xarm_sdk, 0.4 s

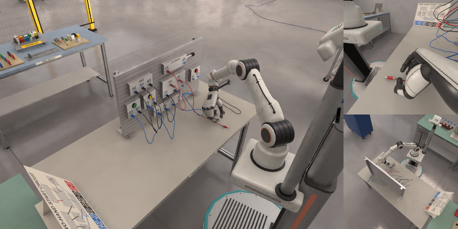R 420 -271 44, -54 8 -84, 14 99 0, 10, tips 24 44 155, 25 89 157, 9 62 105, -14 57 94, -31 55 85. Base. Camera 43 970 1093, 40 -67 -63, -85 -52 1
arm.set_servo_cartesian([420.3, -270.6, 44.0, 179.8, -33.2, 172.0])
arm.set_gripper_position(63)
arm.move_thumb(24.4, 44.2, 155.1)
arm.move_index(24.8, 89.4, 157.0)
arm.move_middle(9.1, 61.7, 104.9)
arm.move_ring(-14.0, 56.8, 93.9)
arm.move_little(-30.6, 55.5, 84.7)
base.move(0.0, 0.0, 0.0)

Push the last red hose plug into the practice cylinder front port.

arm.set_servo_cartesian([394.8, -268.0, 27.8, 179.8, -33.3, 170.2])
arm.set_gripper_position(61)
arm.move_thumb(24.3, 44.7, 154.3)
arm.move_index(24.8, 89.2, 157.0)
arm.move_middle(9.0, 61.2, 104.5)
arm.move_ring(-13.9, 57.0, 93.5)
arm.move_little(-29.8, 55.4, 84.3)
